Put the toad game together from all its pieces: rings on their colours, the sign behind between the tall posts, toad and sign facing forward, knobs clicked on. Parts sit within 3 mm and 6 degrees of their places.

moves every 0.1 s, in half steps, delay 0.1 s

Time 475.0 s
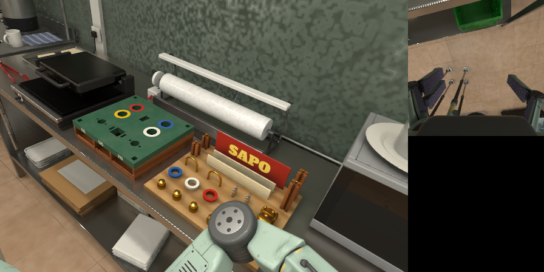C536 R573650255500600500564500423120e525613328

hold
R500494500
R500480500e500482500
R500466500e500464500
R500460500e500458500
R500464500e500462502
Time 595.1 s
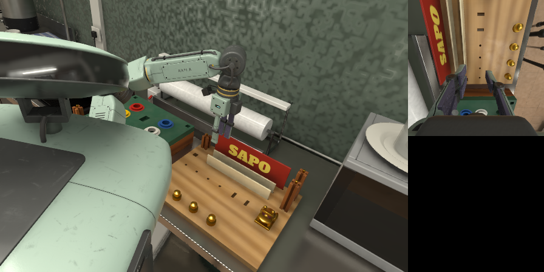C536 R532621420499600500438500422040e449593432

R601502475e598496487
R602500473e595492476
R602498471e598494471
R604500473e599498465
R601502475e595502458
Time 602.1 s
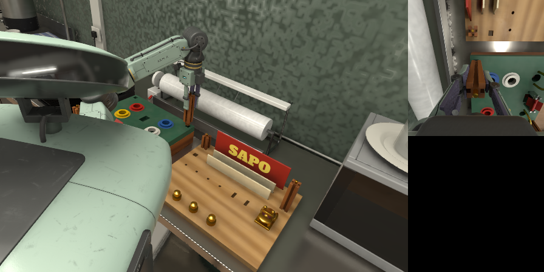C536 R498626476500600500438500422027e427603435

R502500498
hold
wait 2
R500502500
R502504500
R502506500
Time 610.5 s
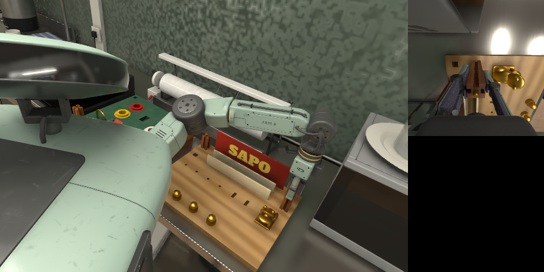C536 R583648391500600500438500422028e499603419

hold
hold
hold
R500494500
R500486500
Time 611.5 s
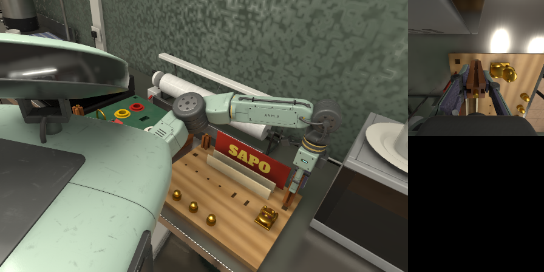C536 R583636391500600500438500422027e499598415

R500464500e504486486
R500480500e501492492
hold
hold
hold
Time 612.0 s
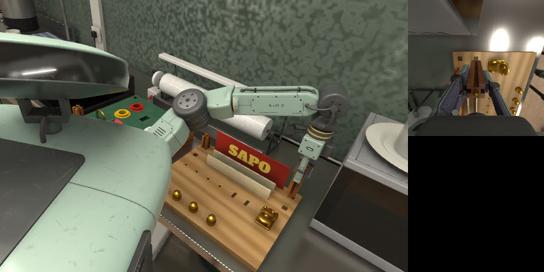C536 R583629391500600500438500422027e500596413

hold
hold
B502503500
B506510500
B510517500
R498498504 B513523500
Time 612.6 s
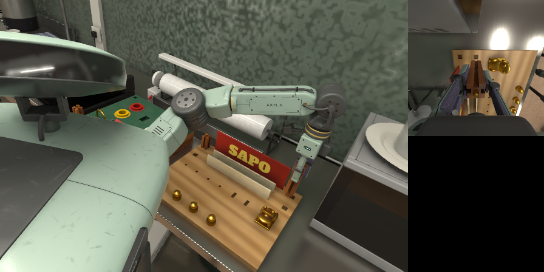C536 R579629395500600500438500422027e497596416

B516528499
B519533499
B521536500
B522538500
B524540499
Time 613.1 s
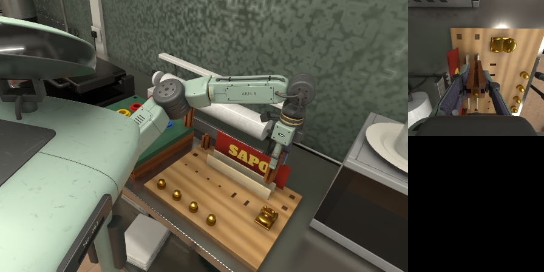C536 R562629409500600500438500422027e481596429

B524540499
B522538500
B520535500
B518532499
B516528499
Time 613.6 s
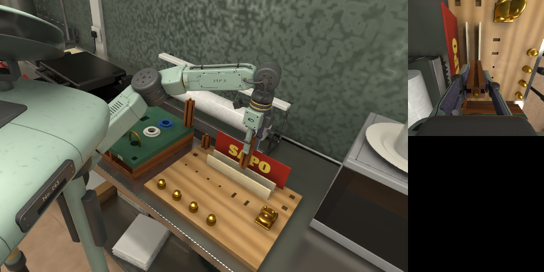C536 R546629422500600500438500422027e463596444

B513522500
B510516500
B505509500
hold
hold
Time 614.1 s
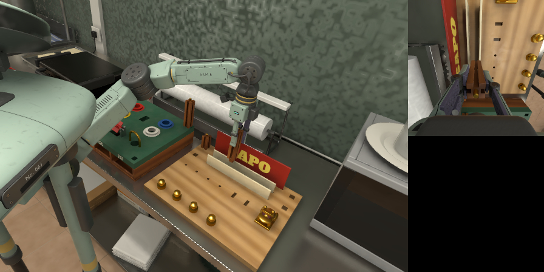C536 R539629428500600500438500422027e456596450

hold
hold
hold
hold
R496490504
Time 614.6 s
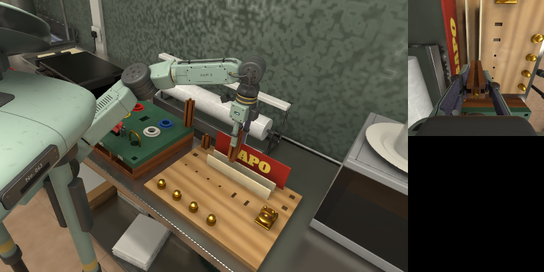C536 R540629428500600500438500422027e456596450

R485478508
R463470522
R440470535
R422474548e425482542
R413480557e414484545
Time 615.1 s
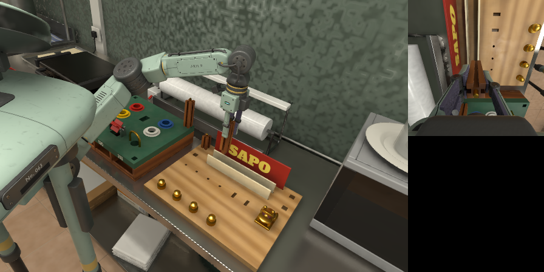C536 R525622437501600500438501422027e445592457

R411486558e413494543
R413492561e413500539
R412494565e414504535
R414494565e416508531
R414496569e416510527
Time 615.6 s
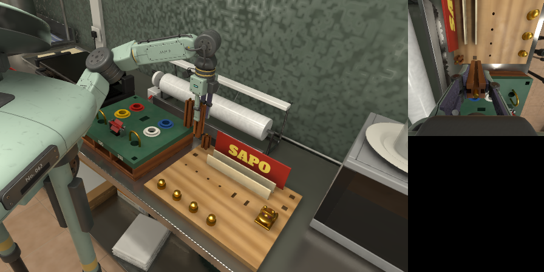C536 R503620452501600500438501422027e420592467

R416496571e417512523
R418496571e424514518
R420496571e428516512
R421496574e431516508
R421494576e437518507
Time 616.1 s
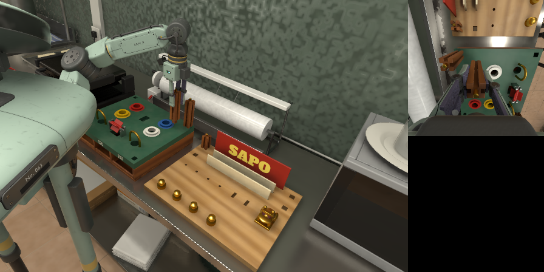C536 R478619474500600500438500422027e398596471

R425496576e441516503
R427496578e442508496
R429496579e447498490
R431494581e453494487
R430496583e459492485
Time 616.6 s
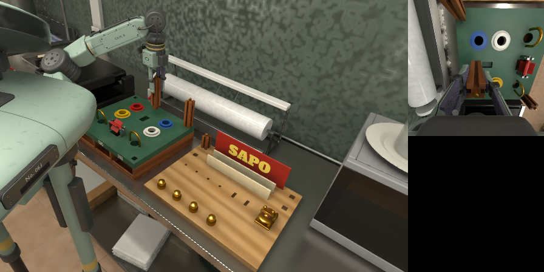C536 R458617495500600499438500422027e383598470

R432498585e469494488
R434500587e475496491
R438504584e485500494
R442508582e490506499
R449514577e498510504
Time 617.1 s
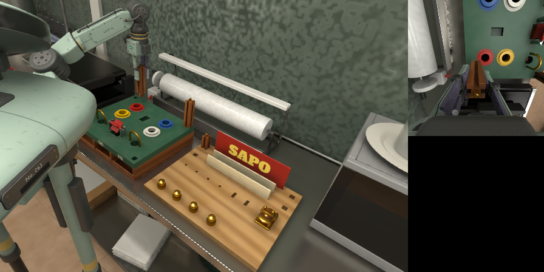C536 R442618516500600499438499422027e378598468

R461526558e495514506
R475534540
R490532519
R497524506
R502514500
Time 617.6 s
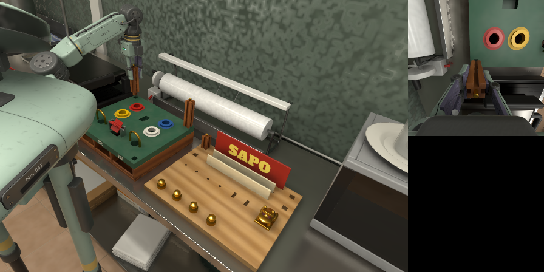C536 R435625526500600500438500422027e376602470

hold
hold
R500500500
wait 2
R500502498
R500504496
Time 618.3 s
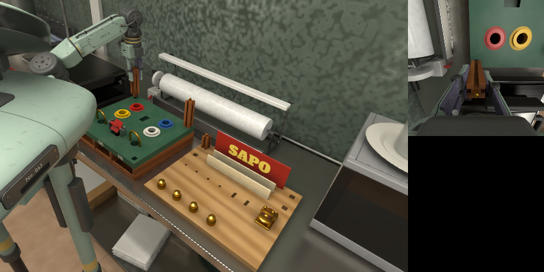C536 R436627525500600500438500422027e375603470

R500508496
R500510498
R500512500
R500512500
R500512500
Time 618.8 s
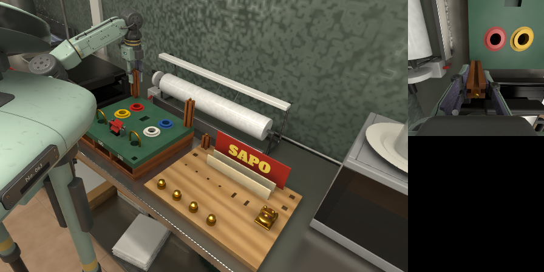C536 R436629525500600500438500422027e374604470

R500516500
R500520500
R500522502
R500524502
R502524502
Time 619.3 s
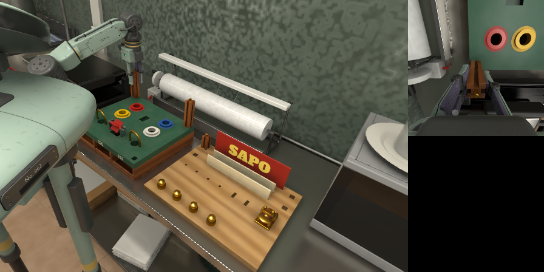C536 R436631525500600501438501422027e373606470

R502524502
R500522502
Re494502499
hold
hold
